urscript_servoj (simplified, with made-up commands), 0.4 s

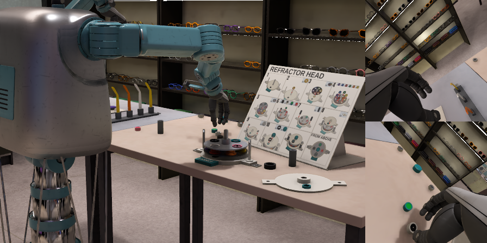R joints 95 26 -115 77 59 -40 62, 624 -145 912, 0 0 -100, 98 18 0, 31, tips 15 24 124, 24 70 126, 7 70 125. L joints 79 47 -34 97 52 -106 35, 550 347 1195, 0 0 -100, -98 -18 0, 36, tips 15 -21 125, 24 -72 125, 6 -73 125. Torso joints 342. Base. Camera -882 -1486 1340, 69 70 -21, 71 -70 0
right: servoj([1.6520, 0.4589, -2.0138, 1.3378, 1.0337, -0.7051, 1.0839])
right: rq_move(173)
right: set_thumb([0.015, 0.024, 0.124])
right: set_index([0.024, 0.070, 0.126])
right: set_middle([0.007, 0.070, 0.125])
left: servoj([1.3765, 0.8268, -0.5952, 1.6847, 0.9095, -1.8476, 0.6109])
left: rq_move(159)
left: set_thumb([0.015, -0.021, 0.125])
left: set_index([0.024, -0.072, 0.125])
left: set_middle([0.006, -0.073, 0.125])
set_torso([0.342])
set_base([0.000, 0.000, 0.0000])

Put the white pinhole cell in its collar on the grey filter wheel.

right: servoj([1.5936, 0.4246, -2.0451, 1.2716, 0.9882, -0.6455, 1.1221])
right: rq_move(193)
right: set_thumb([0.015, 0.028, 0.124])
right: set_index([0.024, 0.064, 0.126])
right: set_middle([0.007, 0.065, 0.125])
left: rq_move(158)
left: set_index([0.024, -0.073, 0.125])
left: set_middle([0.006, -0.072, 0.125])
set_base([0.000, 0.000, 0.0003])
